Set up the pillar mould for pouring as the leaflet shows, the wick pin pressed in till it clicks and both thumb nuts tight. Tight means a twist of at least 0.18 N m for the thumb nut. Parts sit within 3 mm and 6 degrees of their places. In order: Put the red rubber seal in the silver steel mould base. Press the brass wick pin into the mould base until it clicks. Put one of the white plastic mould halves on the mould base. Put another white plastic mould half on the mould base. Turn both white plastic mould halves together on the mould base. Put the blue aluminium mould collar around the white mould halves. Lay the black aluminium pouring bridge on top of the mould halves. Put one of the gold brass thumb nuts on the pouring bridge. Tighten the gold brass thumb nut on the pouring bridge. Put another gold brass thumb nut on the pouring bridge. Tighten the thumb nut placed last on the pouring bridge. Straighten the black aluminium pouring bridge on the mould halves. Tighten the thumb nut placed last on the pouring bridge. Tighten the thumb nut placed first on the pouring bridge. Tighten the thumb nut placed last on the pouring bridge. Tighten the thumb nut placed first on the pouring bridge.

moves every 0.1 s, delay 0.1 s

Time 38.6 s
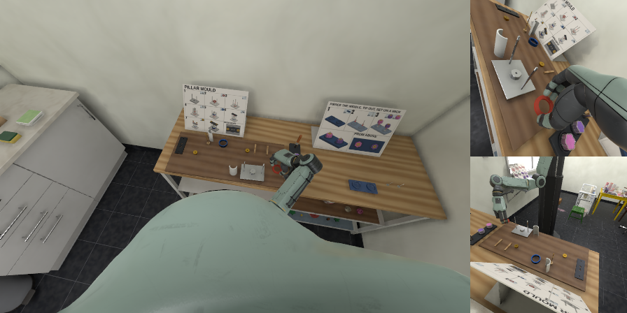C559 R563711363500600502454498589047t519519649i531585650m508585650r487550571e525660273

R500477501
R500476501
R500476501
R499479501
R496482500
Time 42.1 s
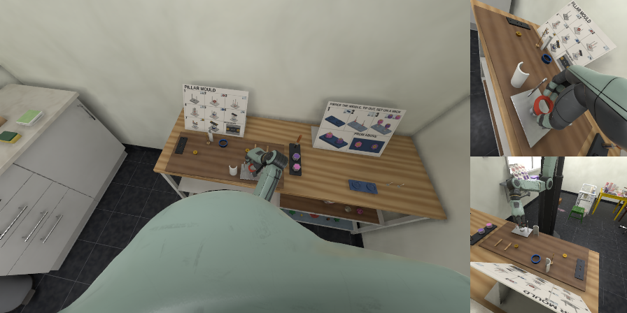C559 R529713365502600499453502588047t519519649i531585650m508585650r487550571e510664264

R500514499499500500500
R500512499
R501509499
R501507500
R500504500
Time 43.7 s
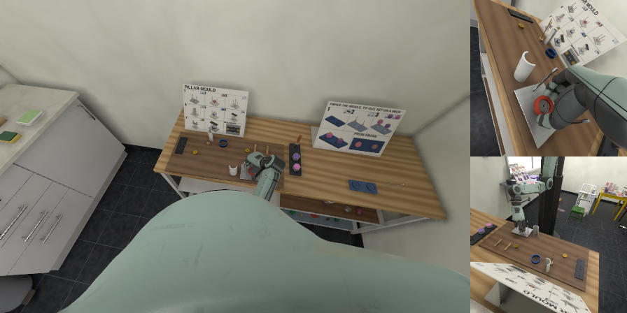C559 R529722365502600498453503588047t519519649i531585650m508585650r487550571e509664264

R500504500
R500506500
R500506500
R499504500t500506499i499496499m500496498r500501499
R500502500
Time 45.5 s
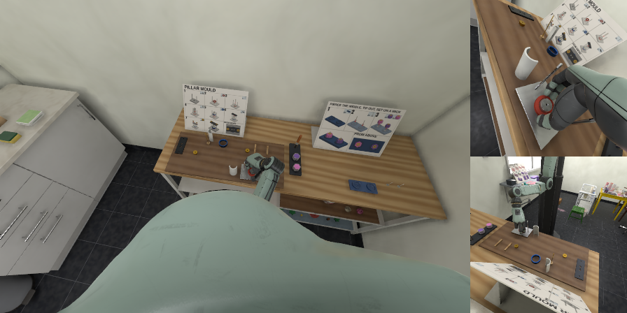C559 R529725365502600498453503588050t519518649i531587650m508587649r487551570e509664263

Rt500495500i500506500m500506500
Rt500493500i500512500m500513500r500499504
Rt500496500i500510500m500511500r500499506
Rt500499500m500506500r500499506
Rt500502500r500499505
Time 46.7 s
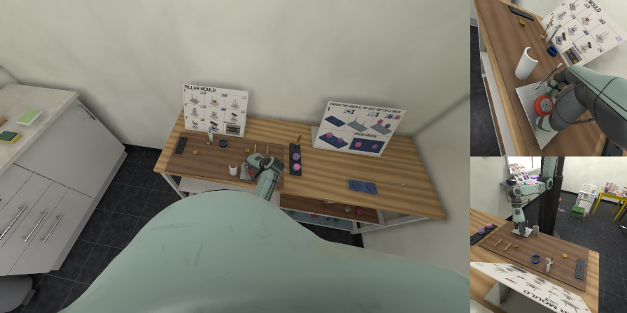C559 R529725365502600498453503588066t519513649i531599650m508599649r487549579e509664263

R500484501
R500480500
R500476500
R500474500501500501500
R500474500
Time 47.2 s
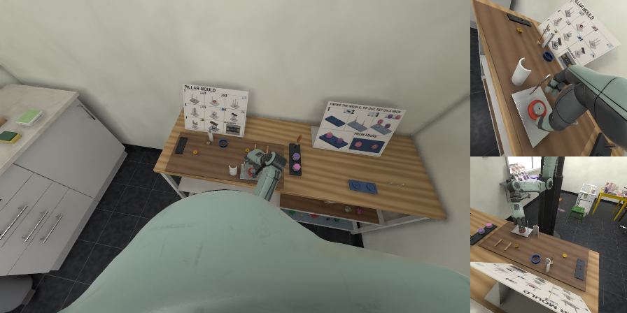C559 R529714365502600499453502588066t519513649i531599650m508599649r487549579e509664264

R500474500
R501474501
R501475501500500501500
R500476500
R500478500
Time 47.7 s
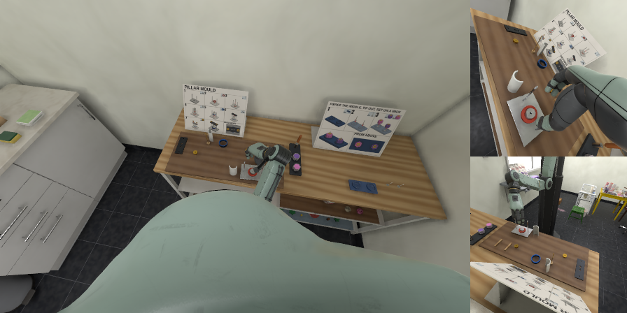C559 R529700365501600500453500588066t519513649i531599650m508599649r487549579e511664265

R500482500
R500487500
R500494500
hold
hold
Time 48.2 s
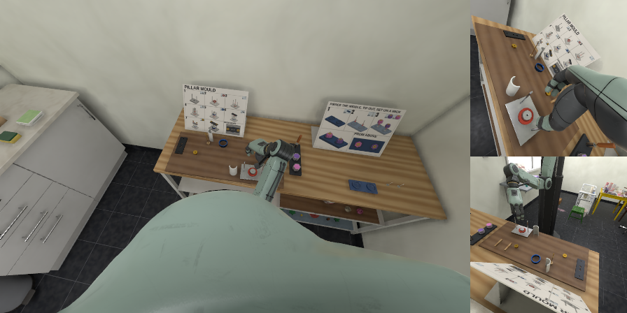C559 R529693365501600500453501588066t519513649i531599650m508599649r487549579e512663268

Rt500499500i499501500m500499500
Rt500494501i497508501m499487497
Rt500484501i494513501m498469479
Rt501483500i493521499m499461457
Rt501481498i493518498m501470453
Rt500488498i494511498m501486468
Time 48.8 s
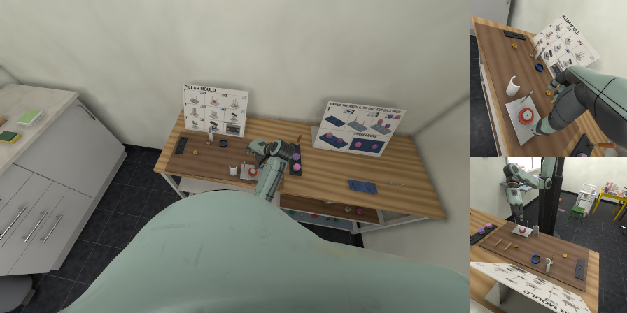C559 R529693365501600500453501588073t520497649i524618650m507560615r487549579e512663268

Ri497504499m501496487
Rm500499493
Rm500500495
R497500502t500503501i500497501
R491500506t500506501i500493501
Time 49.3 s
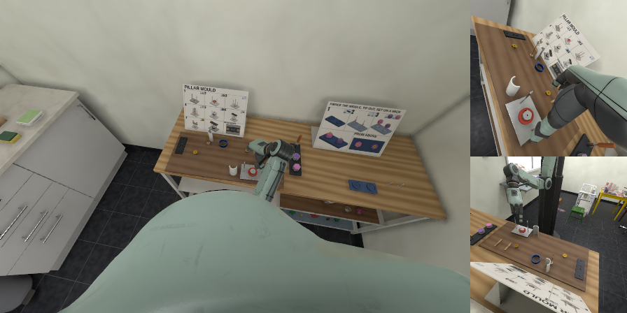C559 R529693365501600500453501588082t519487648i520625648m508553590r487549579e512663268

R485501512500501500500t500509501i500490501
R479501516t500510500i500490500
R474501519500501500500t500510500i500491500
R471501521501502500500t500510500i500490500
R471501522501502500500t500511500i500490500
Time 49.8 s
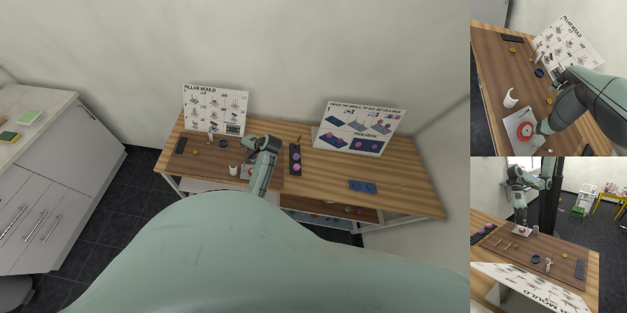C559 R518694373501600499455501589060t520502649i520609650m508553590r487549579e510663271

R471502521t500511500i500489500
R470502522501501501500t500511500i500489500
R469502523501502501500t500510500i500489500
R469502522t500510500i500490500
R471501522501502500500t500509500i500490500
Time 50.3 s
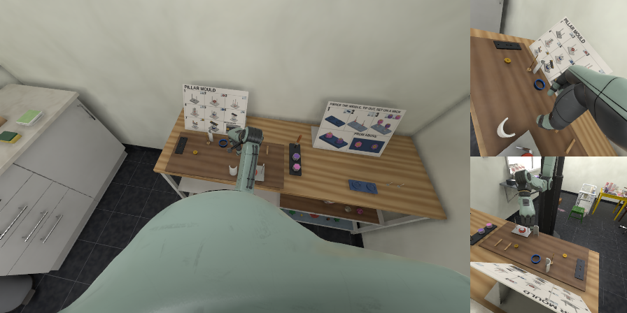C559 R502695385500600499457501590035t520518649i520592650m508553590r487549579e507661278

R471501522t500509500i500490500
R470500522501501500500t500509500i500496500
R470500522500502500500t500503500i500496500
R470500523t500503500i500498500
R471501522501501500500t500504499i500494499m500500499
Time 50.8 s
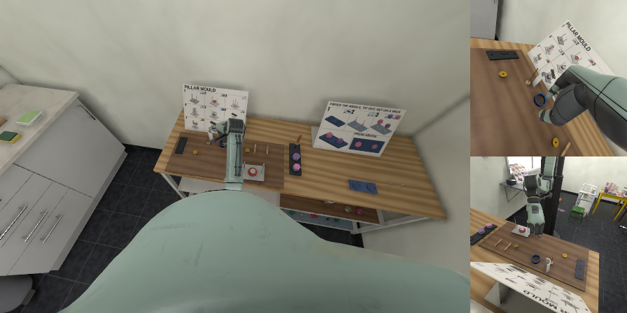C559 R485695398501600499460501592018t519530649i520582650m508552590r487549579e502658287

R472502522501502500500t500501500i500499500m501500500
R471502522t500501500m500500501
R471501522501501501500m500500501
R472502522501501501500
R474502522501502500500
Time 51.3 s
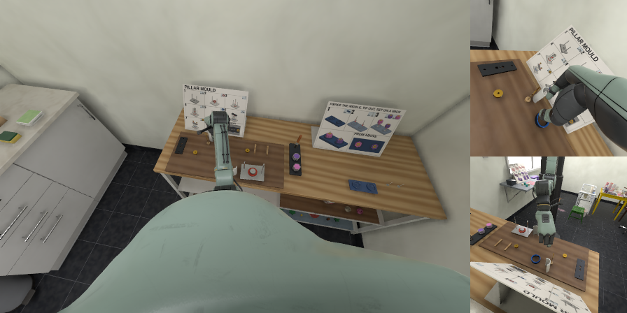C559 R469696410500600499462501593016t520532649i521580650m508552590r487549579e496652299

R477501519
R483501514
R490500508
R496500503
hold
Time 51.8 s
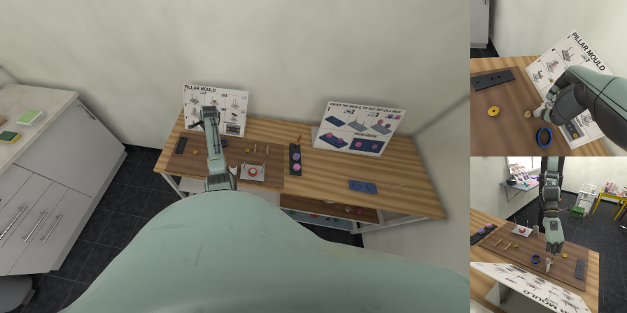C559 R459697418501600499464501593015t520532649i521580650m508552590r487549579e491646307

hold
R500502500
R500505500
R500508500499501499500
R500510500
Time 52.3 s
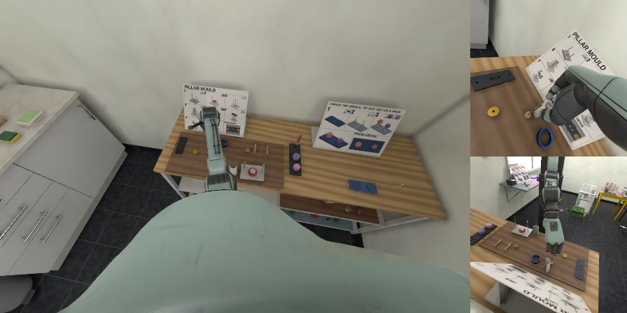C559 R459699418501600500464501593015t520532649i521580650m508552590r487549579e491646307

R499511501500500499500
R499512500500499498500
R499511500499500498500
R499509500
R499507500
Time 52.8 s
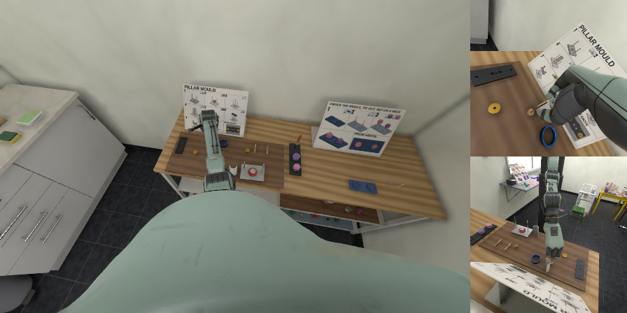C559 R459705418503600498465503593015t520532649i521580650m508552590r487549579e490645308

R499506499500500499500
R500503500
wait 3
Rt500504500i500497500
Rt500505500i500495500
Rt500505500
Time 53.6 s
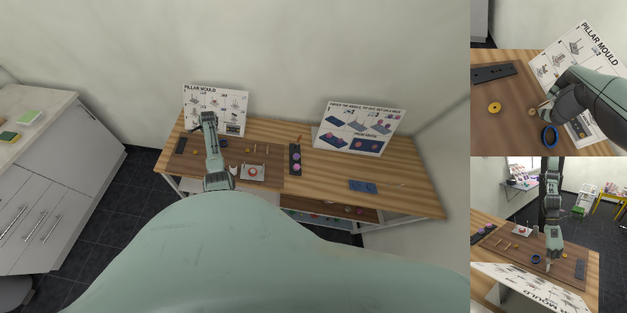C559 R459707418504600498465504593014t520533649i521580650m508552590r487549579e489645308

Rt500505500i501495500
Rt500504500i501495500
Rt500504500i501495500
Rt500504500i500495500
Rt499505500i500495500
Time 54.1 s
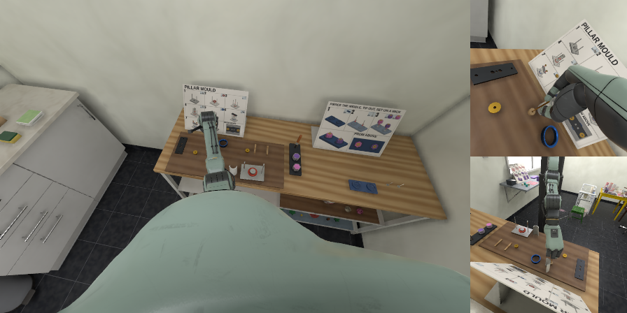C559 R459707418504600498465504593003t520540649i522572650m508552590r487549579e489645308

Rt499505500i500495500
Rt500505500i501495500
Rt500505500i500495500
Rt500501500i500498500
Rt501508497i502491496m500500498r500500499
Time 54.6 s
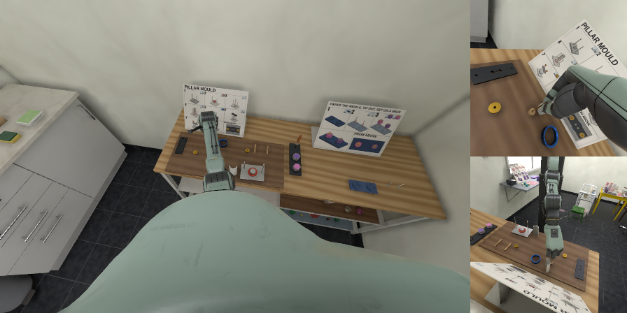C559 R459707418504600498465504593000t519547649i522566651m508552590r487549579e489645308

Rt502515495i503484495m500499496r500500496
hold
Rm500500496r500500496
Rt502514496i502488495m500500496r500500497
Rm500500496r500500497
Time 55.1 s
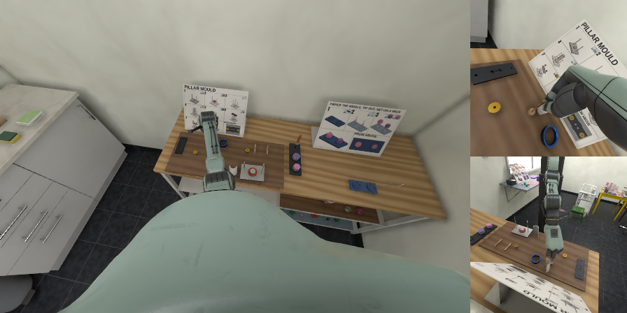C559 R459707418504600498465504593000t519550648i524559650m508552586r487549575e489645308

Ri501488495m500500496r500501497
Rt502511497i501489496m500500498r500500498
Rt501501499i499498499m500500503r500500503
Rt501491500i498509500m500500508r500499507
Rt501487500i498510499m500501508r500499507
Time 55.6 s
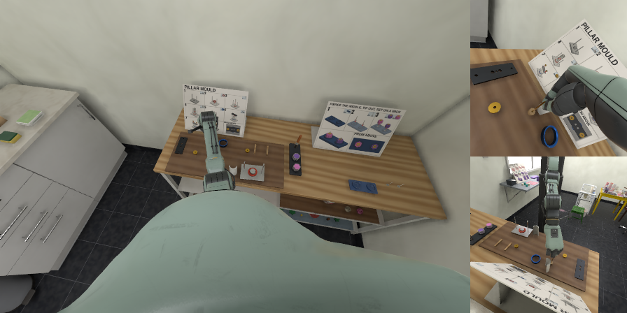C559 R459707418504600498465504593000t518551649i523562650m508552582r487549572e489645308

Ri498511500r500500505
hold
hold
hold
hold
hold
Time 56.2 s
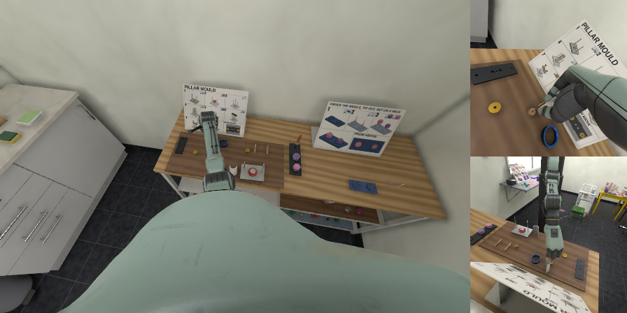C559 R459707418504600498465504593005t519539649i521573650m508553590r487548580e489645308

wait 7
R499500499t500503500i500498500
R499500499501500499500t501506499i501496499m500500499r500500499
R498501498502500499500t500501500i500499500m500499500
R498500498503500499500t500502500i500499500m500499500
R498500497503500498500t500508498i501492498m500500498r500500498
R498501497503499498500t500499500i500501500m500501500r500500501
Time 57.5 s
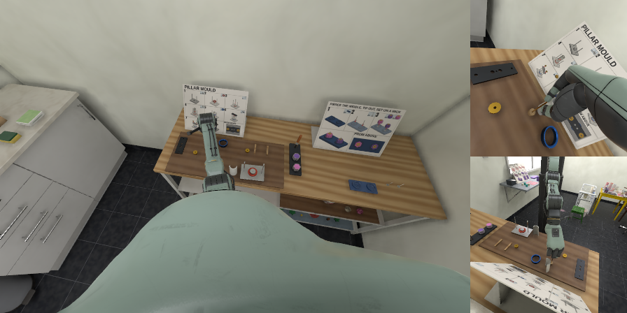C559 R458707418506600501465501594000t520542648i521571650m508552589r487548579e489646306

R497502498503499498500t500504499i500496499m500500499r500500499
R497501498503500498500t499495502i499504502m500500502r500500501
Rt500497501m500500501
R499501499502500499500r500500501
hold
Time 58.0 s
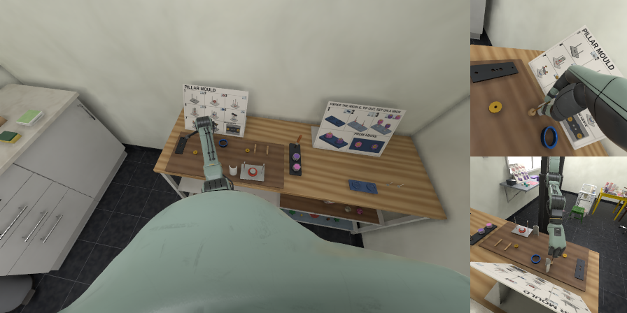C559 R457708417509599506464498593000t519542649i521571651m508552590r487548579e488648303

hold
R500499500
hold
Rt500502500i501497500
Rt500505500i501493500
Rt500505500
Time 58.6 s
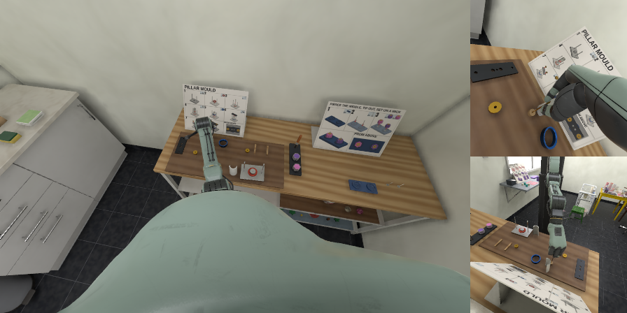C559 R457708417510599507464497593000t520542649i522569651m508553590r487549579e488649302

Rt500505500i501494499
Rt500501500
Rt501510496i502488495m500500498r500500499
Rt502521492i503478491m500499496r500500496
Rt504528488i505473488
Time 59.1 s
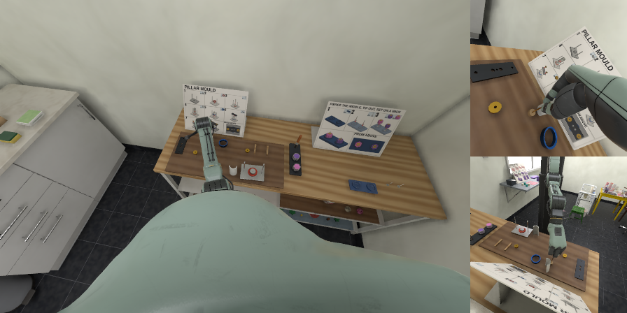C559 R457708417510599507464497593000t519546648i523563650m508553588r487549579e488649302

Rt503520492i500481491m500500496r500500496
Rt506516493i498484492m500500496r500500497
Rt504489503i500497498r500500497
Rt506484503i501505501
Rt506484503
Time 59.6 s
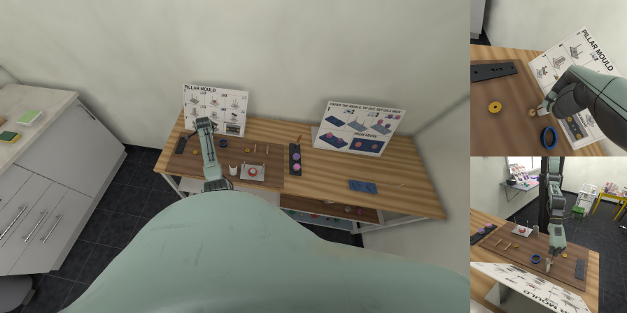C559 R457708417510599507464497593000t511552645i525553647m508552582r487549573e488649302

Rt505485503i501505501
Ri501505501
Ri501505501
Ri501505501
Ri501505501
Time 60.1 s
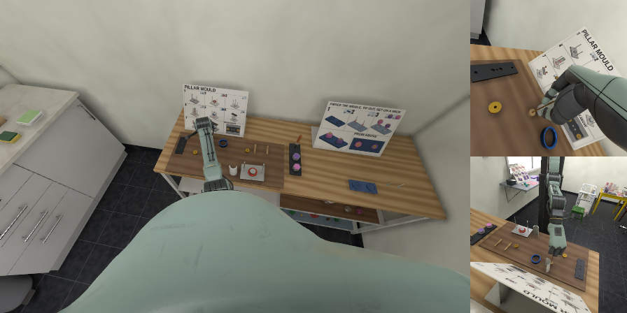C559 R457708417510599507464497593002t516536648i526561648m508552582r487549572e488649302

Ri500505501
Ri500505500
Ri500505500
Ri500505500
Ri500507501
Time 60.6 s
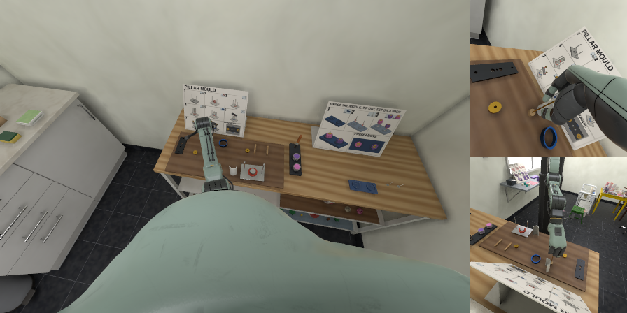C559 R457708417510599507464497593006t516535648i527569649m508552582r487549572e488649302

Rt512498501i501506501
Ri501507501
Rt511499500i500505500
hold
Rt502500500
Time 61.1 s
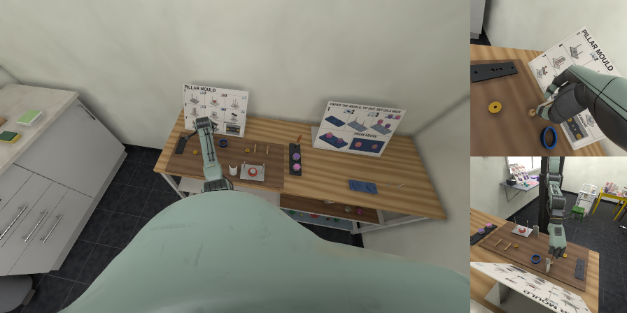C559 R457708417510599507464497593013t529534649i527579650m508552582r487549572e488649302

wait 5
R501500501499500501500
R502500502497500501500
R503500504496500501500
R504500505495501502500
R505500506494501503500
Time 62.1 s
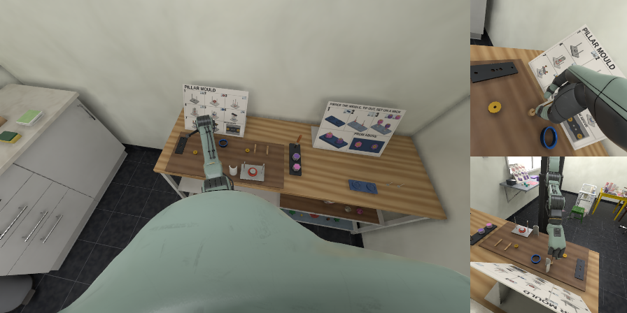C559 R458708418508600503464500593013t530533649i527579650m508552582r487549572e488647305

R505500507494500503500
R505500507494500503500
R505500505495500502500
R504499504496500502500
R502499503497500501500
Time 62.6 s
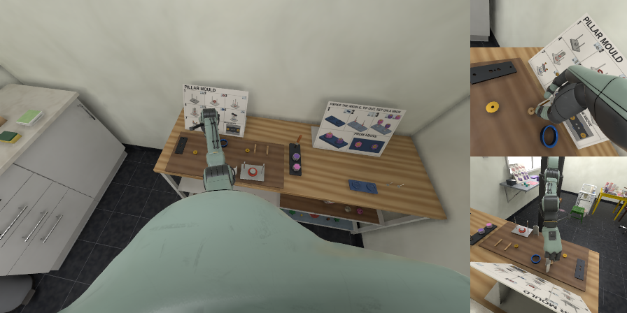C559 R460708420504600492464508593013t530533649i527579650m508552582r487549572e489641313

hold
hold
hold
Rt497504500i500498500
hold
R501500500t498504500
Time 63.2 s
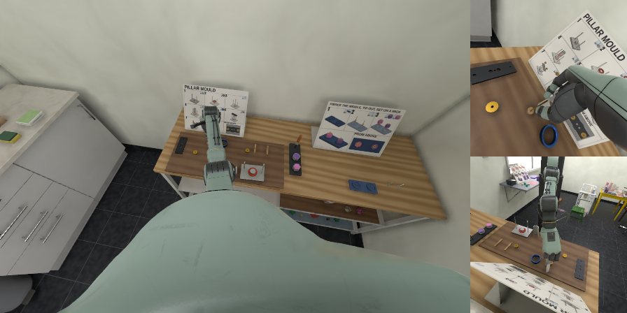C559 R461708421503599490464511593012t530534649i527579650m508552582r487549572e490639316

Rt499504500i500498500
hold
Rt500501500
Ri500498500
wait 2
Ri500498500
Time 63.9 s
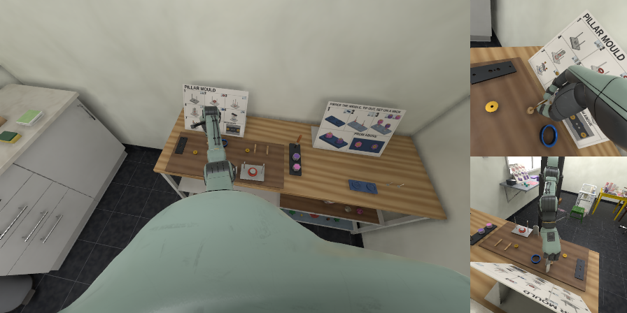C559 R461708421503599490464511593005t527539649i527574650m508552582r487549572e490639316

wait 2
Rt499502500i500498500
hold
Ri501498500
Rt500503500
Ri500498500
Rt500503500
Rt500503500
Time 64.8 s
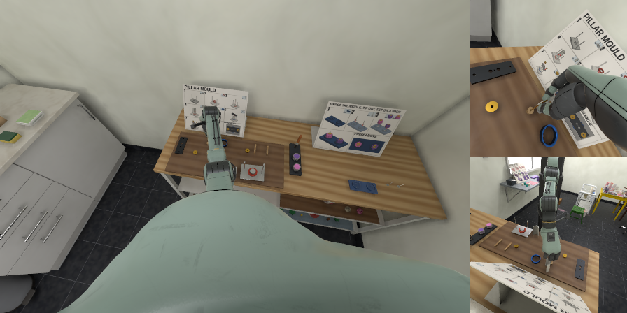C559 R461708421503599490464511593000t527544649i527570650m508552582r487549572e490639316

Ri500498500
Rt500501500
hold
Ri500498500
hold
Rt501505499i500496499
hold
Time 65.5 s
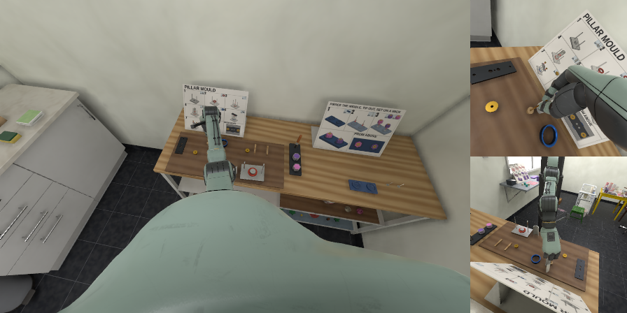C559 R461708421503599490464511593000t527545649i527567650m508552582r487549572e490639316

Rt501507498i500496499
hold
Rt501505498
Ri499496499
hold
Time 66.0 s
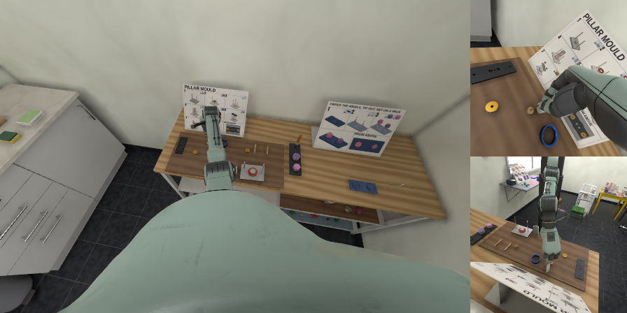C559 R461708421503599490464511593000t528548649i528567650m508552582r487549572e490639316

Rt501506498
hold
hold
Rt501507497i500497499
Rt501508497
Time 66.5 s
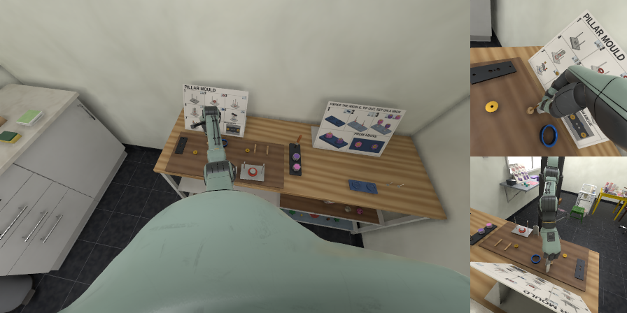C559 R461708421503599490464511593000t528548649i527567650m508552582r487549572e490639316

hold
hold
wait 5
R500498500
R500496501
R500495501
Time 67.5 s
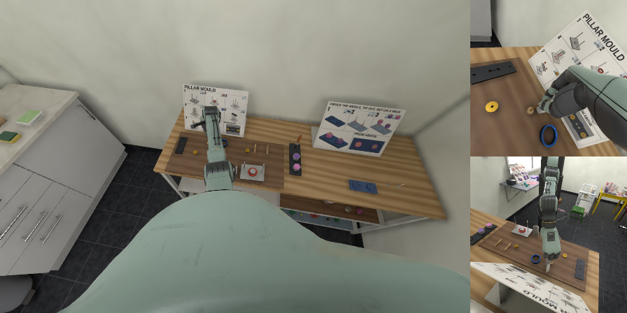C559 R461707421503599490464511593000t528549648i527568651m508552582r487549572e490639316

R500495501
R500497500
hold
hold
hold
R500497500
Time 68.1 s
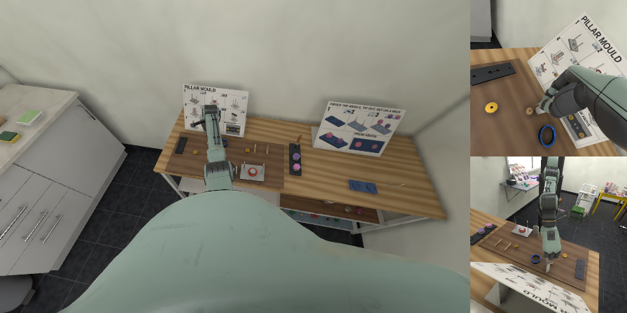C559 R461706421503599490464511593000t528549648i527568651m508552582r487549572e490639316

R499494501
R500493501
R500492501
R500493501
R500494501
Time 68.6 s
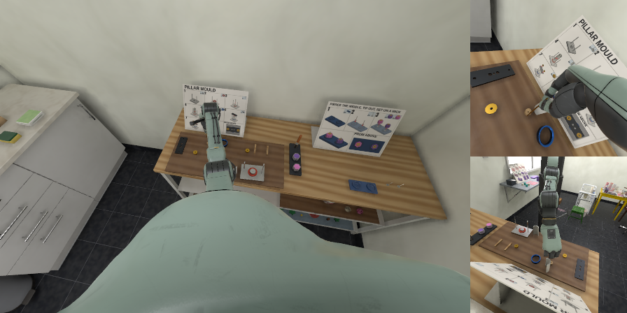C559 R461702422503599490464510593000t528550648i527568651m508552582r487549572e490639316

R500497500
hold
hold
R501497498501500501500
R503495497502500501500
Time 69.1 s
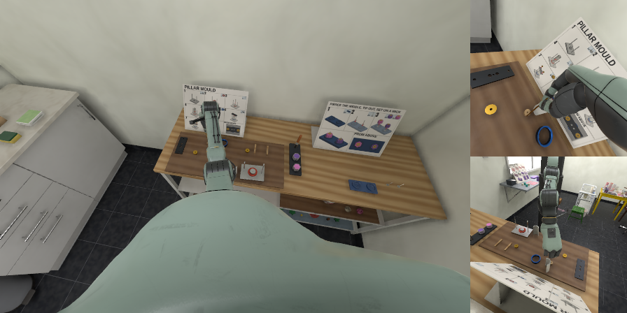C559 R461701422502599490464510593000t528550648i527568651m508552582r487549572e490638316

R505493495503500501500
R506491494503499501500
R507490493504499500500
R509490493504499500500
R511492492503499501500
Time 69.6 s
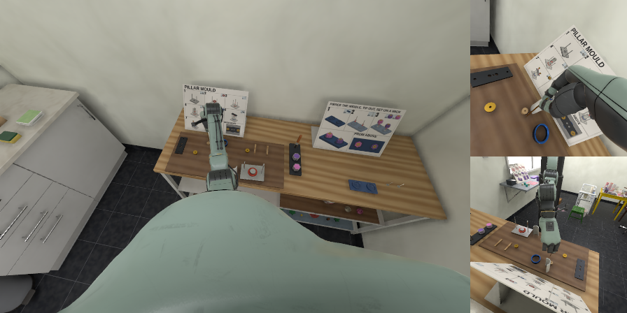C559 R464697419501600497463504593000t528550648i527568651m508552582r487549572e492644310

R514494492503499501500
R517497491
R519499490500498500500
R521499490
R522500490499499500500
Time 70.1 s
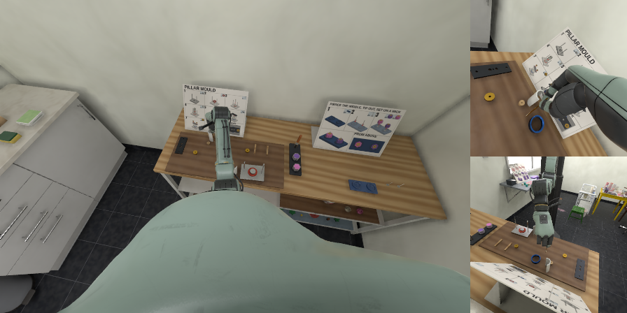C559 R473694414500600501461500592000t528550648i527568651m508552582r487549572e496649303

R521500489499499500500
R521500489500498500500
R521499489
R521499489499499500500
R521499490499498500500
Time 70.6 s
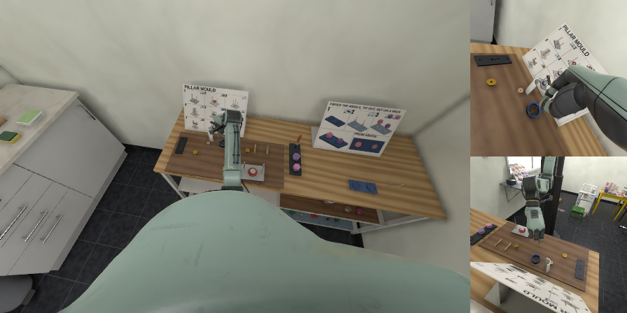C559 R485694408500600501459500591000t528550648i527568651m508552582r487549572e501653298

R521500490
R521500490500499500500
R520500490500499500500
R520500491500498500500
R521500490
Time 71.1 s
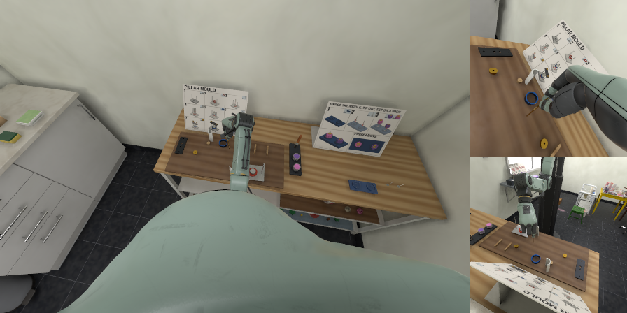C559 R496694403500600501456499590000t528550648i527568651m508552582r487549572e506655294

R521500490499499500500
R522500490499498499500
R522500490
R521499489500499500500
R521499489500498500500
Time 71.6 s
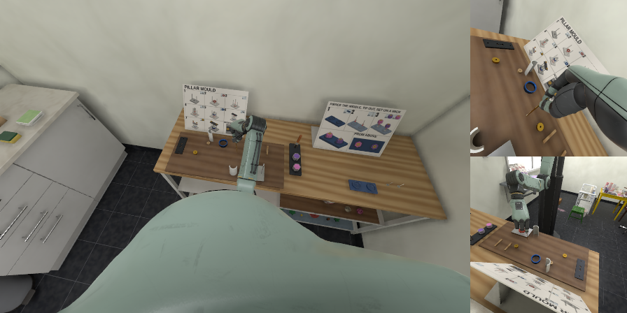C559 R508694397501600500453500589000t528550648i527568651m508552582r487549572e510656291

R521500489
R521500489499499500500
R522499488499499500500
R521499489500498500500
R520499489
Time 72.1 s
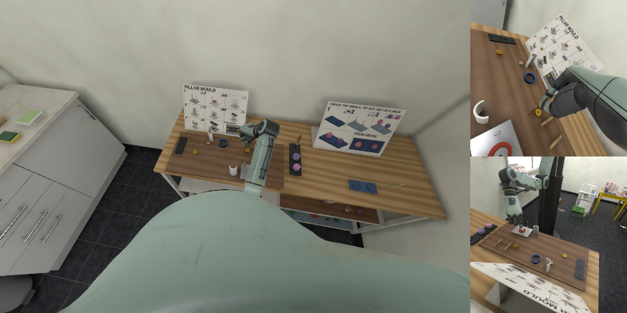C559 R520693391500600500451500587000t528550648i527568651m508552582r487549572e514657287

R519500488500499500500
R518501487499499500500
R514502485499499500500
R510502483
R506502480
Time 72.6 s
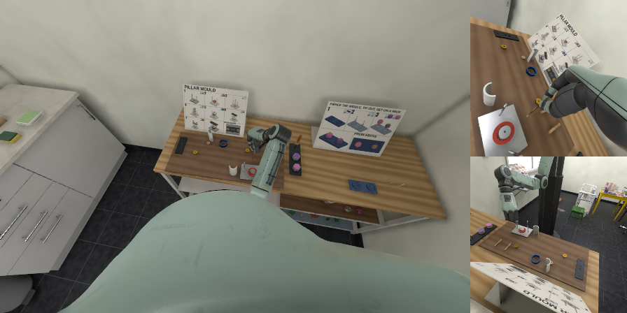C559 R529694383500600500449500586000t528550648i527568651m508552582r487549572e517658284

R502502478
R501503478
R502504477
R502504478
R502503481
